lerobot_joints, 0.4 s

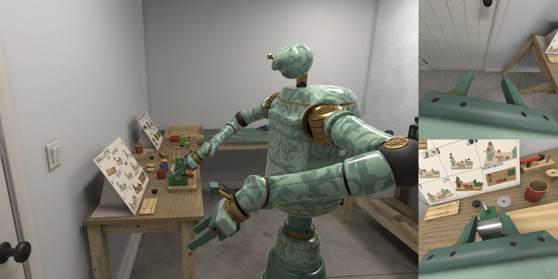R joints 50 64 -81 101 9 -42 -82, 540 -363 94, 82 0 -57, 0 -100 0, 48. L joints 71 91 -94 124 43 -31 -119, 448 391 203, 75 -16 -64, -21 -98 0, 61. Torso joints 437. Base. Camera 454 1013 619, -7 -97 -24, -100 7 -1
{"right_j1.pos": 49.7, "right_j2.pos": 64.3, "right_j3.pos": -81.2, "right_j4.pos": 100.9, "right_j5.pos": 9.5, "right_j6.pos": -42.1, "right_j7.pos": -81.8, "right_grip.pos": 43, "left_j1.pos": 71.3, "left_j2.pos": 91.4, "left_j3.pos": -93.7, "left_j4.pos": 123.8, "left_j5.pos": 42.9, "left_j6.pos": -31.3, "left_j7.pos": -119.3, "left_grip.pos": 56, "t1.pos": 437.4, "forward.pos": 0.0, "left.pos": 0.0, "turn_left.pos": 0.0}

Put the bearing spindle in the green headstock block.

{"right_j1.pos": 49.7, "right_j2.pos": 64.3, "right_j3.pos": -81.3, "right_j4.pos": 100.8, "right_j5.pos": 9.8, "right_j6.pos": -41.7, "right_j7.pos": -81.8, "right_grip.pos": 52, "left_j1.pos": 71.3, "left_j2.pos": 91.4, "left_j3.pos": -93.7, "left_j4.pos": 123.8, "left_j5.pos": 42.9, "left_j6.pos": -31.3, "left_j7.pos": -119.3, "left_grip.pos": 56, "t1.pos": 437.4, "forward.pos": 0.0, "left.pos": 0.0, "turn_left.pos": 0.0}
